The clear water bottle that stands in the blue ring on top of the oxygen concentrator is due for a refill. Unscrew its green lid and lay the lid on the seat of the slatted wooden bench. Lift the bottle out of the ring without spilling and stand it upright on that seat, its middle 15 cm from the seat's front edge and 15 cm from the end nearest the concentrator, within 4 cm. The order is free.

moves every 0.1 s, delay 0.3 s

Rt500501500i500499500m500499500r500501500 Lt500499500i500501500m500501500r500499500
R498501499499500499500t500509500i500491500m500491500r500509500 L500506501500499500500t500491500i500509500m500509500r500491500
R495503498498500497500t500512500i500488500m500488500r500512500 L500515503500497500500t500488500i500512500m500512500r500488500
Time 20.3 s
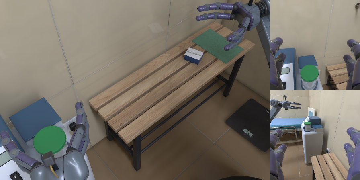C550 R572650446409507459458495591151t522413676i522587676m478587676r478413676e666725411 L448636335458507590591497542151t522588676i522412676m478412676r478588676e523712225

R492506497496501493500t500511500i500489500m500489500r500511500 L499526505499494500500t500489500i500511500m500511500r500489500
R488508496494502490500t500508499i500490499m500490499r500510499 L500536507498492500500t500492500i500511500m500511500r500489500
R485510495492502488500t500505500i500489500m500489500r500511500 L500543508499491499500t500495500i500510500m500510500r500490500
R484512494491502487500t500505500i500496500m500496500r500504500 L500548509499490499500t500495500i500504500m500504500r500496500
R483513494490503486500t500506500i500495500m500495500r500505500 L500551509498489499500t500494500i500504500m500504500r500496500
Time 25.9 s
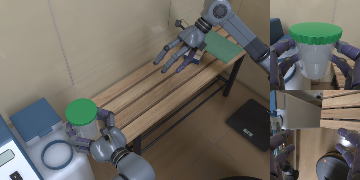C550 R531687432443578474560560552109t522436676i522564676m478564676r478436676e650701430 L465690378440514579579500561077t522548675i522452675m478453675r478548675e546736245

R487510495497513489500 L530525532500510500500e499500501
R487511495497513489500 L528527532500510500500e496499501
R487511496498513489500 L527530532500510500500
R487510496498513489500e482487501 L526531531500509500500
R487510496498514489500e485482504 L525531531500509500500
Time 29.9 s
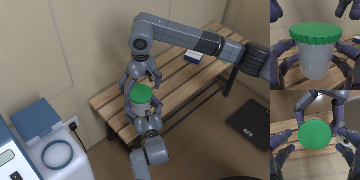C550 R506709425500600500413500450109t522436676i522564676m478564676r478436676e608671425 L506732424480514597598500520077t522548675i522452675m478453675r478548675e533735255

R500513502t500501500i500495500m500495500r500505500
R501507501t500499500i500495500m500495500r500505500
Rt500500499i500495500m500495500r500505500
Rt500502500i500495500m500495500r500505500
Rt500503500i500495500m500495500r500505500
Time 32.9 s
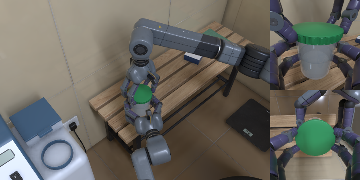C550 R506716425500600500428499430081t525452675i522552675m478550676r478452675e610673425 L505731424474514596597501526077t522550676i522454674m478455674r478550676e541739257

R502496501501451500500i501438478m501440477r501558478
R501496500500448500500t497541488i501439478m501440477r501558478e505478506
R501497500500447499500i502439479m502440478r502558479e503466506 Li500557479m500557478r500438476
R501496500500448500500i502439479m502440478r502558479 L501500501
R501497500500450500500i502439479m502440478r502558479
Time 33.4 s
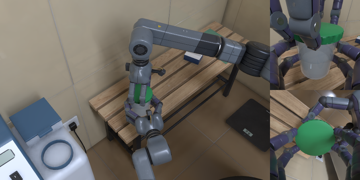C550 R506716425500600500507500400081t524451675i522552675m478549676r478452675e611668427 L506731424477514596597500523077t522549675i522453675m478454675r478549676e537737256

R501498501500451500500i502439478m502440477r502558478
R500497500500451500500i502439478m502440477r502558478
R501497500500452500500i502439479m502440478r502558479
R501497500500452500500i502439479m502440478r502558479
R500497501500451501500i502439478m502440477r502558478
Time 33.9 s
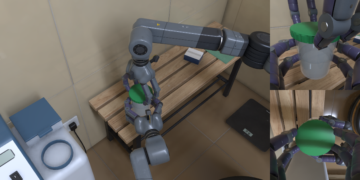C550 R506716425500600500586500449081t524451675i522552675m478549676r478452675e611662428 L506731425479514597598500521077t522549675i522453675m478454675r478549676e534735256

R500497500500451501500i502439478m502440477r502558478
R500497500500452500500i502439479m502440478r502558479
R500497500500452500500i502439479m502440478r502558479
R500497500500452501500i502439478m502440477r502558478
R500497501500452501500i503439478m503440477r503558478
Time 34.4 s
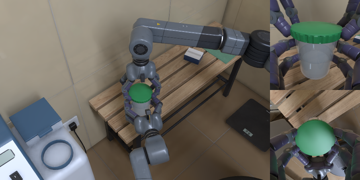C550 R506715425500600500592500539081t524451675i522552675m478550676r478452675e611661428 L506731425479514597598500521077t522549675i522453675m478454675r478549676e534735256

R500497501500452500500i503439478m503440477r503558478
R500497500500452500500i503439478m503440477r503558478
R500497500500451501500i503439478m503440477r503558478
R500497500500451501500i503439478m503440477r503558478
R500497500500452500500i503439478m503440477r503558478
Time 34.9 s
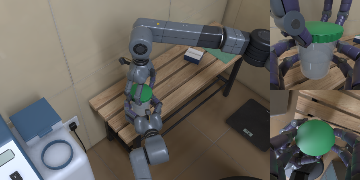C550 R506715425500600500533500594081t524451675i522552675m478550676r478452675e611660428 L506731425479514597598500521077t522549675i522453675m478454675r478549676e534735256

R499497500500453500500i503439478m503440477r503558478
R499497499500454500500i503439478m503440477r503558478
R500496499500459500500i503438478m503440477r503558478
R500495499500469500500i503438478m503440477r503558478
R500496500500481500500i503439479m503440478r503558479
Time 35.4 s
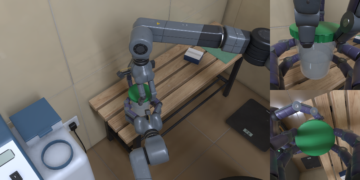C550 R506715426500600500445500583081t524451675i522551675m478549676r478452675e612659428 L506731425479514597598500521077t522549675i522452675m478454675r478549676e534735256

R500498500500492500500i503439479m503440478r503558479
Ri504439478m504440477r504558478
Ri504439478m504440477r504558478
Ri504439478m504440477r504558478
Ri504439478m504440477r504558478
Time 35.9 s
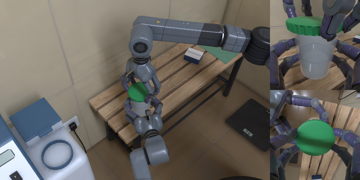C550 R506713425500600500421500561081t524451675i522551675m478549676r478452675e611658428 L506732425479514597598500521077t522549675i522453675m478454675r478549676e534735256

Ri504439478m504440477r504558478
R500501500i504439478m504440477r504558478
Ri504439478m504440477r504558478
Ri504439478m504440477r504558478
R501500500i504439478m504440477r504558478
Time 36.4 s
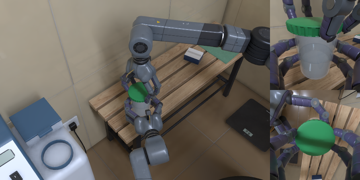C550 R506714425500600500421500561081t524451675i522551675m478549676r478452675e611658428 L506731425479514597598500521077t522549675i522453675m478454675r478549676e534735256

Ri504439478m504440477r504558478
R500499500i504439478m504440477r504558478
R500493500i504439478m504440477r504558478
R501486500i505439478m504440477r505558478
R503480503i505439478m505440477r505558478
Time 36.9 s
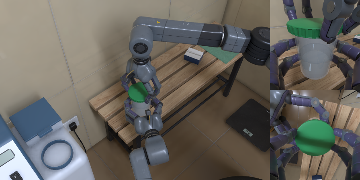C550 R506714425500600500421500561081t524451675i522551675m478549676r478452675e611658428 L506731425479514597598500521077t522549675i522453675m478454675r478549676e534735256

R507479508500501500500i505439478m505440477r505558478
R514487517500504500500i505439478m505440477r505558478
R521497526499507500500i505439478m505440477r505558478
R528504533499508500500i505439478m505440477r505558478 L498501504
R531508537500509499500t497541488i505439478m505440477r505558478 L496503510500499500500
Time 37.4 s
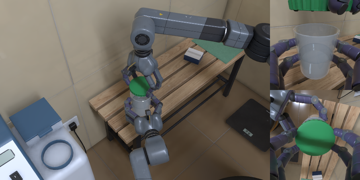C550 R510705431500600500424500565081t524451675i522551675m478549676r478452675e614654430 L506731424479514597598500521077t522549675i522453675m478454675r478549676e534735256

R532510539500510499500i505439478m505440477r505558478 L493505516
R532511539500510500500i505439478m505440477r505558478 L490508521500498500500
R531516538500509500500i505439478m505440477r505558478 L488512526500498500500
R529523535500508499500i505439478m505440477r505558478 L487515529500498500500
R525531531500507499500i505439478m505440477r505558478 L486519529500497500500
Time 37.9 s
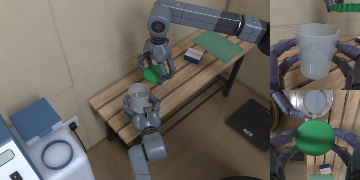C550 R526710450500600500435500576081t524451675i522551675m478550676r478452675e631657437 L503734431478514596597500523077t522549675i522453675m478454675r478549676e533737263

R522538526500506500500i505439478m505440477r505558478 L487523527500497500500e505507530
R517543520500504500500i506439478m505440477r505558478 L490526522e503504524
R512547515500503500500i506439478m506440477r506558478 L492527516500499500500e498500517
R508549509i506439478m506440477r506558478 L495524509e496498510
R506550506i506439478m506440477r506558478 L498520504500499500500e496498505
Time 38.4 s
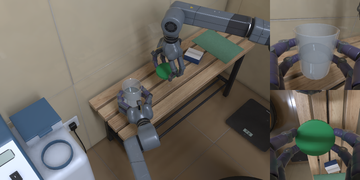C550 R539728466500600499445501584081t524451675i522551675m478550676r478452675e642665440 L496746447474514596597500526077t522549675i522453675m478454675r478549676e533739279

R504549504i506439478m506440477r506558478 L500515501
R503547503i506439478m506440477r506558478 L499511500
R502539502i506439478m506440477r506558478 L500506500
R501529502i506439478m506440477r506558478 L500505499
R501520502i506439478m506440477r506558478
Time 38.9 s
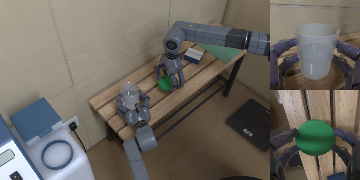C550 R543758469501600499447501584081t524451675i522551675m478550676r478452675e642675438 L494756449473513595596500528077t522549675i522453675m478454675r478549676e530737282

R501513501i506439478m506440477r506558478
R500507500i506439478m506440477r506558478
Ri506439479m506441478r506558478
R501506500i506439479m506440478r506558478
Ri506439479m506441478r506558478
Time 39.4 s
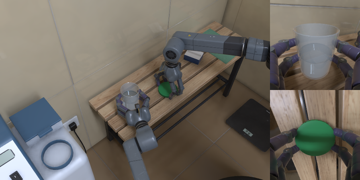C550 R543765470500600500447500585081t524451675i522551675m478549675r478452675e641678437 L494756449473513595596500528077t522549675i522452675m478454675r478549676e530737282

Rt498537491i503447484m503448483r503551484 L500506500t500463491i500551484m500551483r500447482
R501504500t499515498i503476497m503477497r503523497 L500503500t500484498i500523497m500523496r500476496
R501501500t500499500i500500501m500500501r500500501 L500501499t500501500i500500501m500500501r500500501
R501500500t500498500i500501500m500501500r500498500 L500500500t500502500i500499500m500499500r500502500
R500500500t500498500i500503500m500503500r500498500 L500500500t500503500i500498500m500498500r500502500
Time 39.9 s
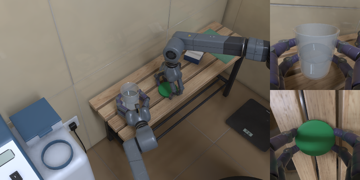C550 R543765470500600500446500584082t524451675i522552675m478550675r478451675e641678437 L494756449473514595596500528078t522549675i522452675m478454675r478549676e531737282

Rt500497500i500503500m500503500r500498500 Lt500503500i500497500m500497500r500503500
Rt499491500i500510500m500510500r500490500 L500499500t500509500i500489500m500488500r500509500
R500499500t498481500i500520500m500521500r500479500 Lt500517500i500481500m500480500r500518500
R500499500500500500500t498480501i500520500m500529499r500478500 Lt500519500i500478500m500477500r500520500
R500493500t499487501i500511500m500521499r500486500 L502499495i500485500
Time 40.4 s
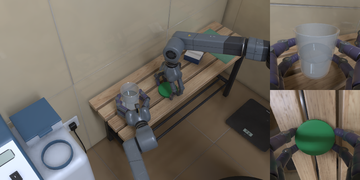C550 R543765470500600500446500584099t523442675i522560676m478556676r478443676e642678438 L494755449473514595596500528095t522558676i522444676m478445676r478557676e531738282

R500486500t500496500m500506500 L504497488t500506500
R501475499501500501500m500496501 L506496478m500498500
R502468498502500502500 L508494470
R503469497505500505500 L511490466498500499500
R504474496507500507500 L510486466494500498500
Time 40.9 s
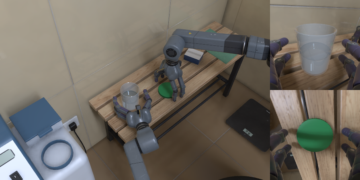C550 R543757470499600501446498584129t522426676i522575676m478577676r478425676e644676438 L496754442473514595596500528130t522574676i522426676m478425676r478574676e533739276

R506478495509500509500m500499500 L508483473491500498500
R507479493511500511500 L506482481488500497500
R508478493511500512500 L504481486486500496500
R507478493511500512500 L504480487485500495500
R506480493510500510500 L503482488486500496500
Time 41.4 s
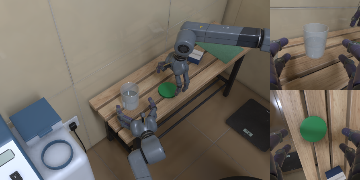C550 R545744468485597516448478583130t522426676i522575676m478575676r478425676e660670441 L501747428474528593596500527130t522575676i522426676m478425676r478574676e544741264

R506483493509500509500 L502484490487500497500
R505488495507500507500 L501488493490499497500
R503492497504500505500 L501491495493499497500e498501510
R501496499502500502500 L501496497
hold
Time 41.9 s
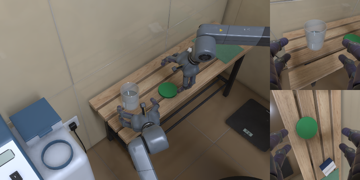C550 R548733465466587535455453576130t522426676i522575676m478575676r478425676e676667439 L502739421476551583596500528130t522575676i522426676m478425676r478574676e543742269

R500500500
hold
hold
hold
hold
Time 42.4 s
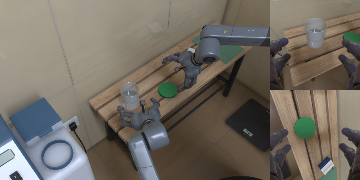C550 R548732465465587535456451575130t522426676i522575676m478575676r478425676e677667439 L503738420477553582596500528130t522575676i522426676m478425676r478574676e543742270

hold
hold
hold
hold
hold
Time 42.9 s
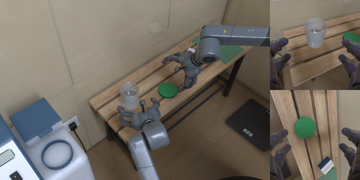C550 R548732465465587535456451575130t522426676i522575676m478575676r478425676e677667439 L503738420477553582596500528130t522575676i522426676m478425676r478574676e543742270

done
